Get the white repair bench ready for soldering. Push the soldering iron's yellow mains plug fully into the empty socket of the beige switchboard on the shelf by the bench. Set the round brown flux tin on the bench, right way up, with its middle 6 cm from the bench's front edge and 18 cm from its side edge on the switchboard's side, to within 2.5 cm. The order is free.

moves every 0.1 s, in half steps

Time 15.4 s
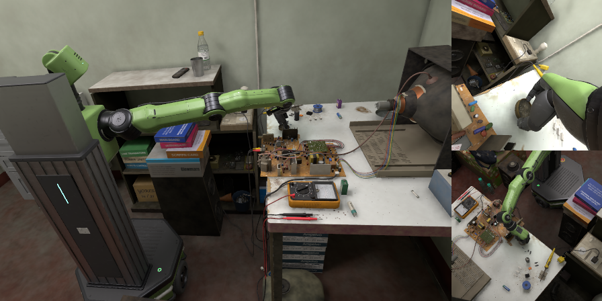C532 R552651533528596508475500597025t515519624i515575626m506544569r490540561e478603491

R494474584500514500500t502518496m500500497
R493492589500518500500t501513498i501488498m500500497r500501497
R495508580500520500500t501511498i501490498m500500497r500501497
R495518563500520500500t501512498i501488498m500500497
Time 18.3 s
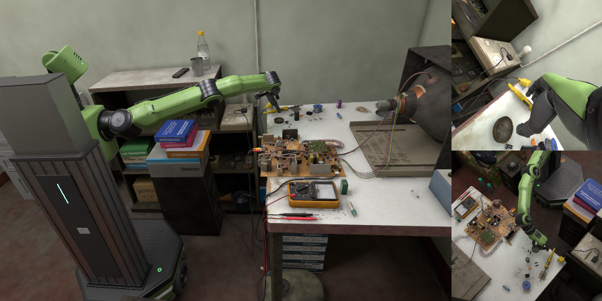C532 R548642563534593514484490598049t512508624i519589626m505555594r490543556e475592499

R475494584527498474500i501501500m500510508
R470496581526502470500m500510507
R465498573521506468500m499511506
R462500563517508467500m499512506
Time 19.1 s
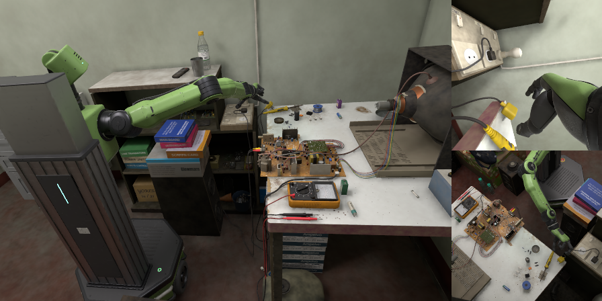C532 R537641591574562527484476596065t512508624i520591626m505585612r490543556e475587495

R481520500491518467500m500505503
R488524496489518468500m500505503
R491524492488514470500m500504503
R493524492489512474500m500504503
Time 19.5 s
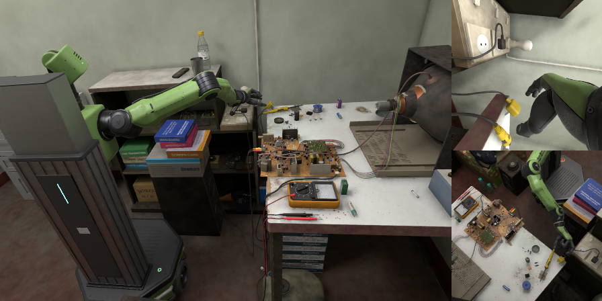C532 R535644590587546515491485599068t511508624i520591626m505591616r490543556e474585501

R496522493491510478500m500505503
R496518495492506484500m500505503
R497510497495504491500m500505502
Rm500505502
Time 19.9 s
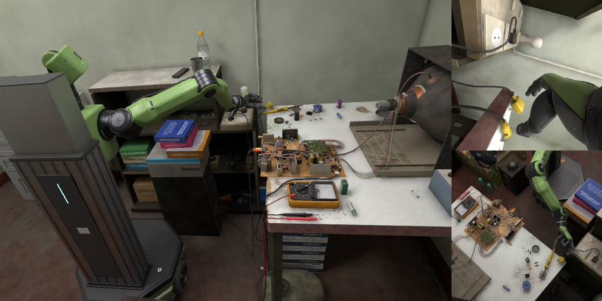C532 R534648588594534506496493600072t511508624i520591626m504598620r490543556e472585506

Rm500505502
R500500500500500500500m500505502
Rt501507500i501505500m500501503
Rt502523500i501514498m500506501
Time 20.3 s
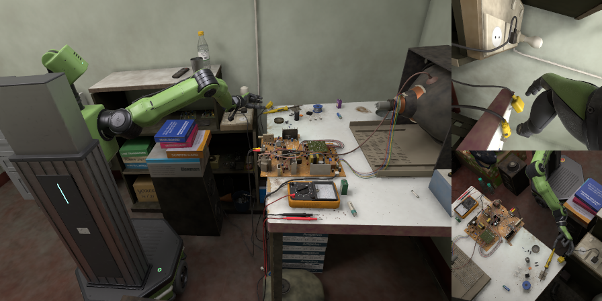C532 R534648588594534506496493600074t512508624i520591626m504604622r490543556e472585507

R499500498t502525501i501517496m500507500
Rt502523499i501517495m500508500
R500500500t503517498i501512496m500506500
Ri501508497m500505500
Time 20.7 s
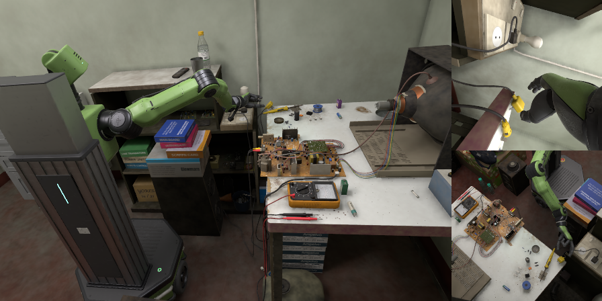C532 R534648588594534506496493600060t514538624i522613621m504613623r490543556e472585506

Ri500506497m500505500
Ri500505498
hold
hold
hold
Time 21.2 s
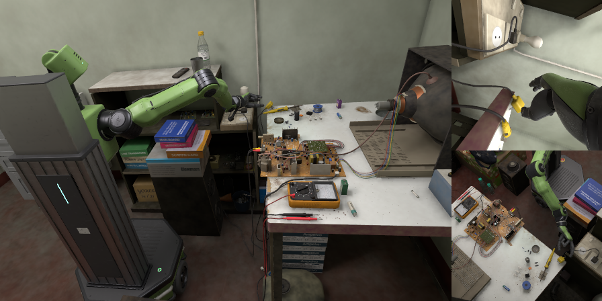C532 R534648588594534506496493600061t516543623i522620618m504618623r490543556e472585507

R518508498498502501500
R537516498496502501500
R542520501497504503500
R532516502
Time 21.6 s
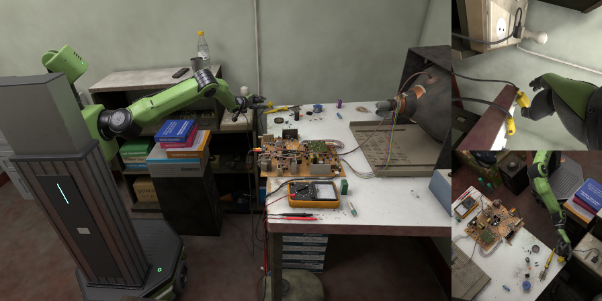C532 R540650588594535503498495600061t516543623i522620618m504618623r490543556e471587510

R523512501498502501500
R519510500498502501500
R513508500
hold
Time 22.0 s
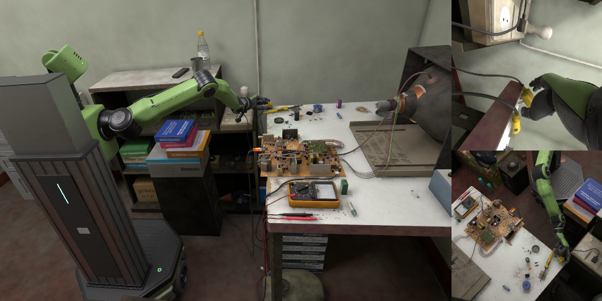C532 R544653588593536501500496600061t516543623i522620618m504618623r490543556e470588514

hold
hold
Rt505523488i499489506m500486503
Rt506528484i499484507m500482504
Rt505524484i499485506m500482503
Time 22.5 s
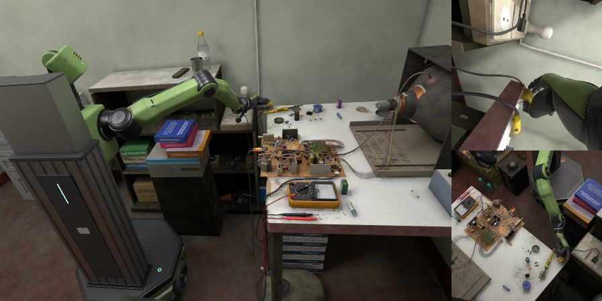C532 R544653588593536501500496600033t520560615i522611622m504606626r490543556e470588514

Rt504517484i499488504m500487500
Rt505520479i500484505m499485500
Rt506525473m499482500
Rt506526470
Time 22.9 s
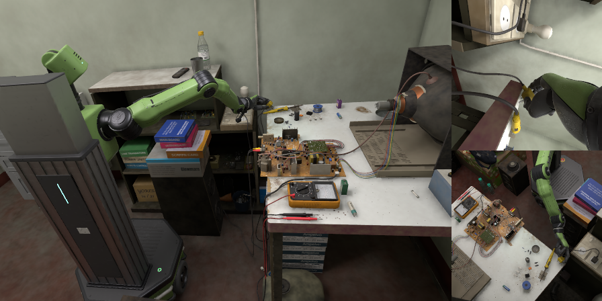C532 R544653588593536501500496600029t522563612i521611622m503603626r490543556e470588514

Rt505525469
hold
hold
hold
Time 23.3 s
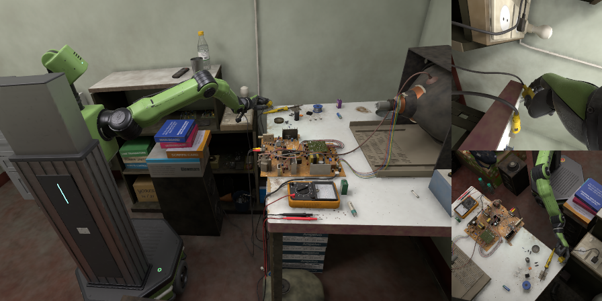C532 R544653588593536501500496600028t523565609i521613621m503604626r490543556e470588514

R494478502503496501500
R490456503506494504500
R487448506512492511500
R486458509515490520500
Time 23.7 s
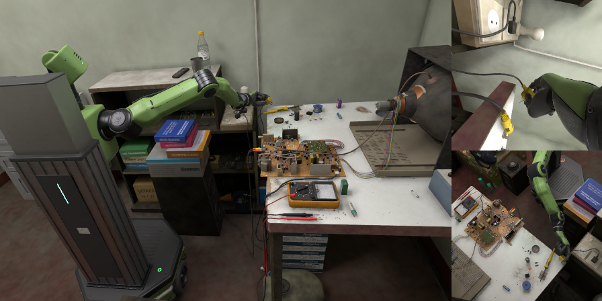C532 R542646589592539506497492600026t524567606i520614621m502604626r490543556e472586508

R485468511517490526500
R483476512516490529500
R481478513514488529500
R482478514514488529500
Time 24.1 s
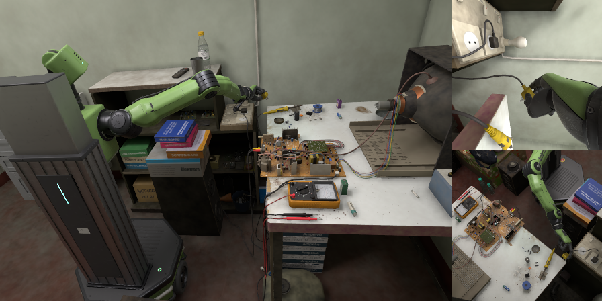C532 R538642592581555518492480598026t525567606i520614621m502604626r490543556e473584501

R481478513512488530500
R478480511510488530500
R478478511508486531500
R476474510506486532500
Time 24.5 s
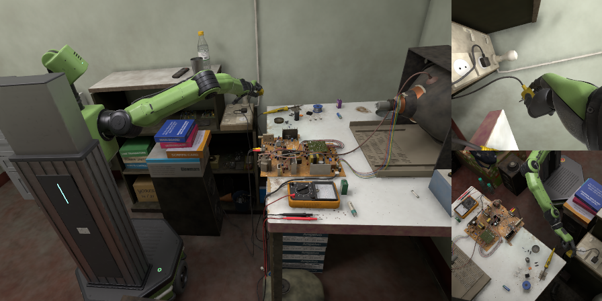C532 R534638595565570530489470595026t525567606i520614621m502604626r490543556e473583498

R474472511502484531500
R470472510497484530500
R470472510492484528500
R467470509490486527500
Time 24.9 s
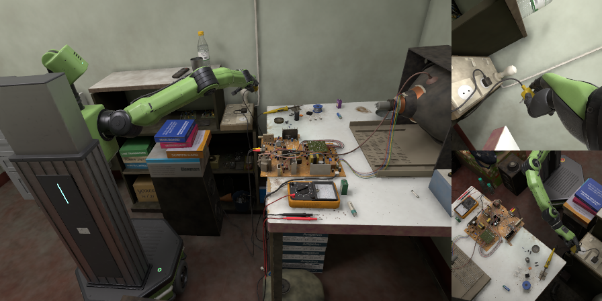C532 R527633597545582535485469594025t525568605i520614621m502604626r490543556e472580500

R469472508490490522500
R473478507490492516500
R478484505491494511500
R484490503492496509500
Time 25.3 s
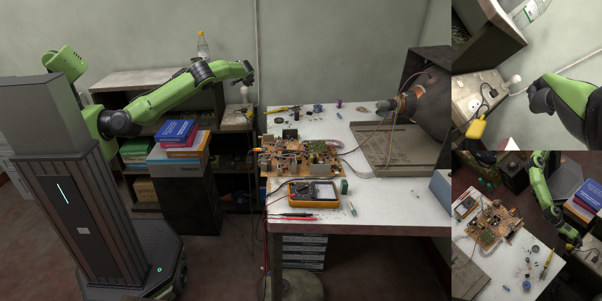C532 R521628599531590531483473595000t525582590i521600626m503586626r490543556e469577505

R492494501
hold
hold
R500500500
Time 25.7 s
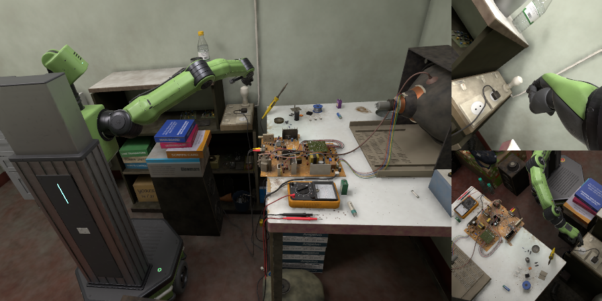C532 R520627599529591530482474595000t525582590i521601625m503585626r490543556e469576506

hold
hold
hold
hold
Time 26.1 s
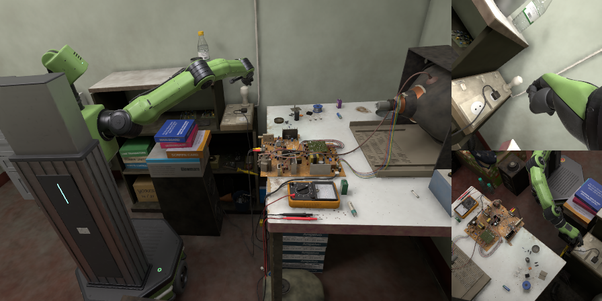C532 R520627599529591530482474595000t525582590i521601625m503585626r490543556e469576506

hold
hold
hold
hold
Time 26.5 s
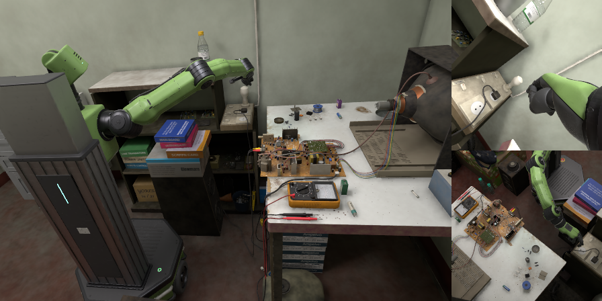C532 R520628599529591530482474595000t525582590i521601625m503585626r490543556e469576506

hold
hold
hold
hold
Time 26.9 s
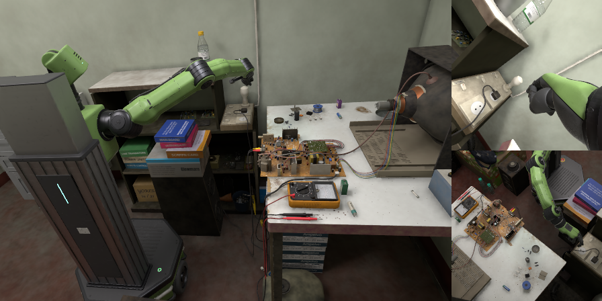C532 R520628599529591530482474595000t525582590i521601625m503585626r490543556e469576506

Rt501504494
Rt498494509i501498500m500503500
Rt493463532i502501499m501509500r500499503
Rt490427536i502505498m502516500r500497506
Rt493423523i501505499m503517499r500499507
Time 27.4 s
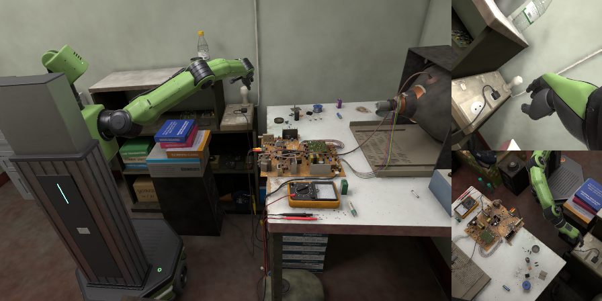C532 R520628599529591530482474595052t517533626i523603624m505598627r490541560e469576506

Rt497445504m502512499r500499506
Rt499469495r500499505
Rt499485496
hold
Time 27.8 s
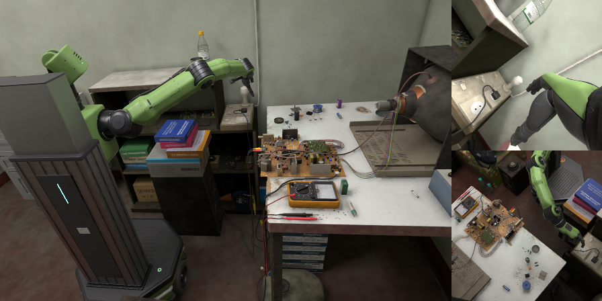C532 R520627599529591530482474595096t515489623i523604624m506606626r490540566e469576506

hold
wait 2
R498530488500502506500t500513502i501489501m500493500
R496562476502506514500t500517502i501485501m500488500
R494586468504510520500t500515501i500486501
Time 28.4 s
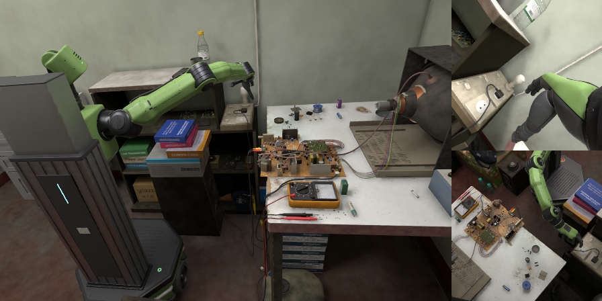C532 R519634596526592530485473595083t515498625i524594625m506600626r490540566e471579503

R490596463505512522500t500510500i500488500m500489500
R486600463506514523500t500510500i500489500m500489500
R484600463506518523500t500511500i500490500m500489500
R486598463507522523500t500504500i500495500m500488500
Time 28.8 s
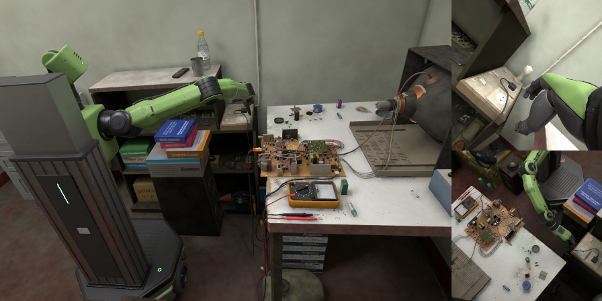C532 R516654589514594532501468595055t515512625i524580626m506585626r490540566e476590494

R487596460508524525500t500503500i500497500m500495500
R488588462510526524500t500502500m500495500
R491578465511526522500t500507499i500495499m500497499r500500499
R492568469511526522500t500501500i500500499r500501500
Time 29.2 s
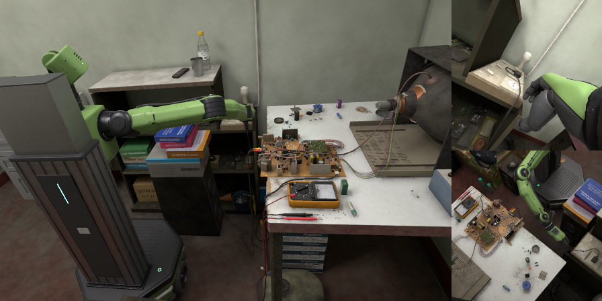C532 R513673581504593537524463590045t515517625i524576625m506578626r490540566e479605483

R492562469510526524500t500500499i500501500r500500501
R493558473510526524500t500499500r500500501
R494554475510526524500
R495550478513524525500
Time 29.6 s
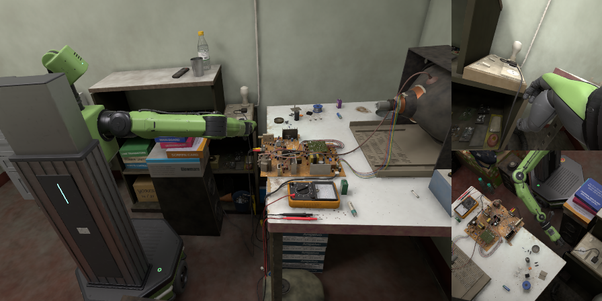C532 R511686576496590544547463580045t515517624i524577625m506577625r490540567e478618475

R498546480513524525500
R498546482513524525500
R499542484513524525500
R499542485513522525500
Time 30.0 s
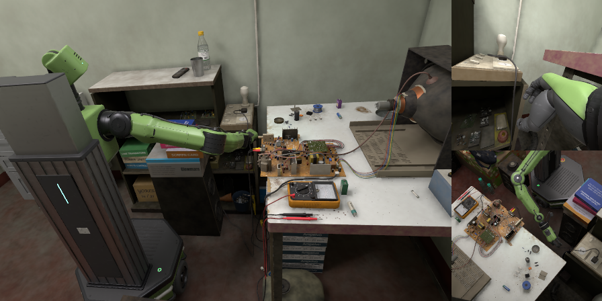C532 R511695572488583554567466566044t515517624i524577625m506577625r490540567e475631470

R500540487511522526500
R503540489511522528500
R503538489513522527500
R503538489513522527500
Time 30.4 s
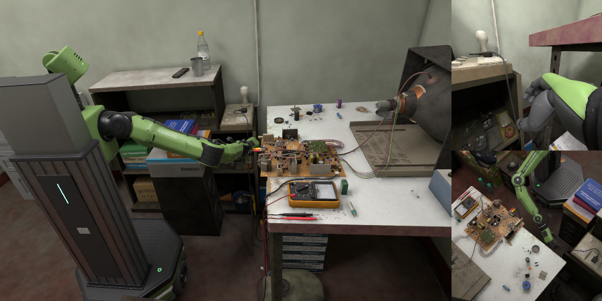C532 R511703570482575564582476552044t515517624i524577625m506577625r490540567e471642468

R503538489513522527500
R503538489513520527500
R503538489513520527500
R503540489513520527500
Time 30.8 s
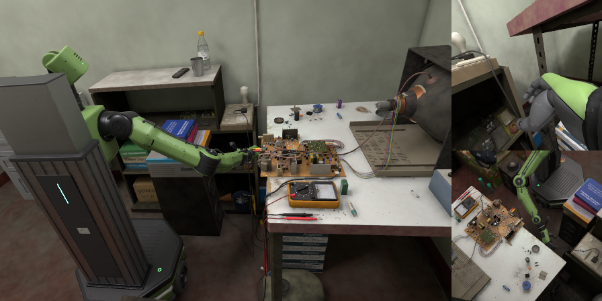C532 R511710568478566572591487539044t515517624i524577625m506577625r490540567e466651467

R501540491513520527500
R501540491513520527500
R499536492513518525500
R499532492509516522500
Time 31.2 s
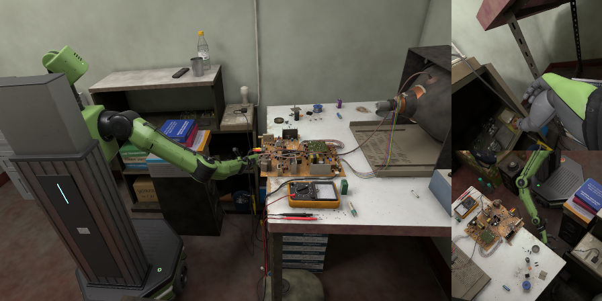C532 R511719566477552582597505523044t515517624i524577625m506577625r490540567e461659468

R498526494508512518500
R496520495506510513500
R497514497505506509500
hold
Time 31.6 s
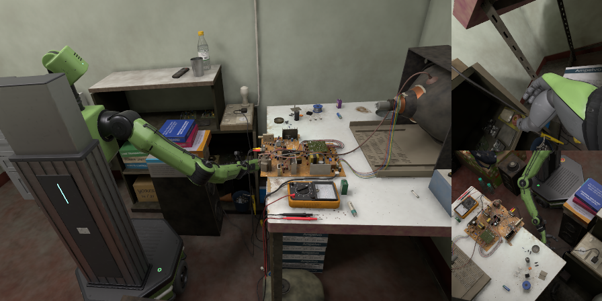C532 R511723565478545586597515517044t515517624i524577625m506577625r490540567e459663469

R500502500501502502500
R500498500
hold
hold
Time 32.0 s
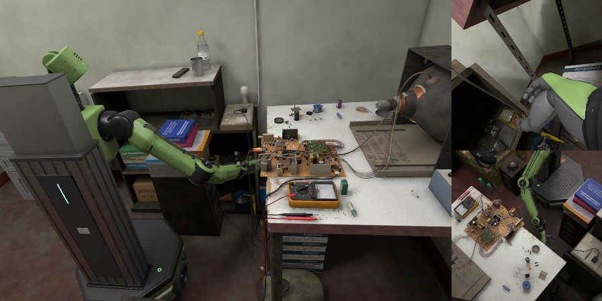C532 R511723565478545587597516516044t515517624i524577625m506577625r490540567e459663469

R500504500
R500510500e499510503
R500516500e498516501
R500524500e500524500
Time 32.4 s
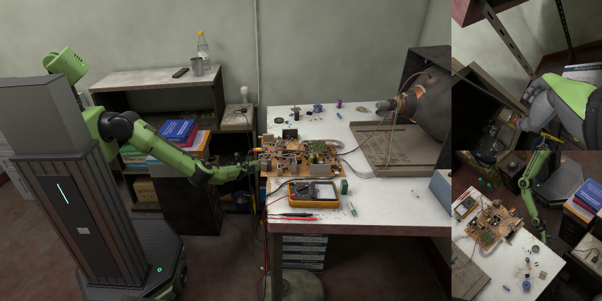C532 R511725565478545587597515516044t515517624i524577625m506577625r490540567e458665470

R500530500e500530500
R500536500e500538500
R500542500e498542501
R500548500e497548503
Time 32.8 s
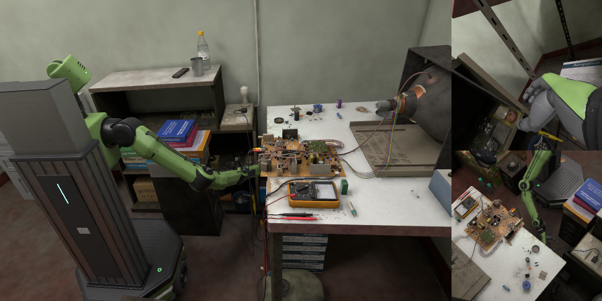C532 R511733565478545587597515516044t515517624i524577625m506577625r490540567e458672470

R500554500e494552506
R500554500e496552506
R500550500e497550503
R501546502e499546503
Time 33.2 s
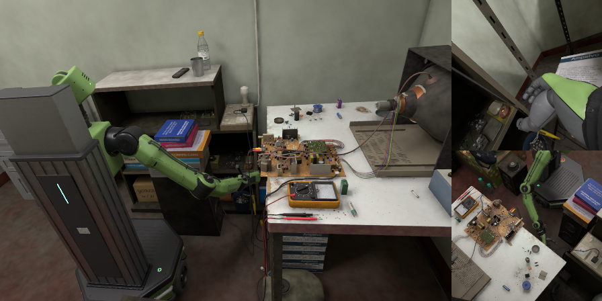C532 R511744565479545587598515516044t515517624i524577625m506577625r490540567e457683470

R501544502e500544500
R501546502e500546500
R500546500e500546500
R500546500e500546500
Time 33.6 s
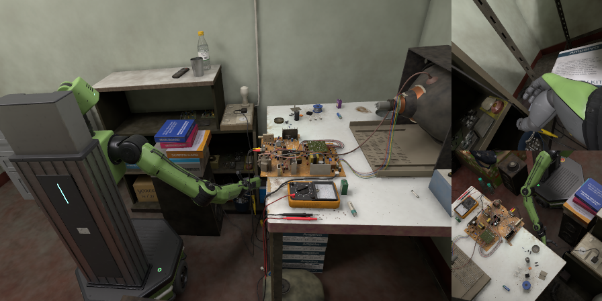C532 R511753565479545587598515516044t515517624i524577625m506577625r490540567e457693470

R500546500e500546500
R500546500e500546500
R500546500e498546501
R501546502e499548503
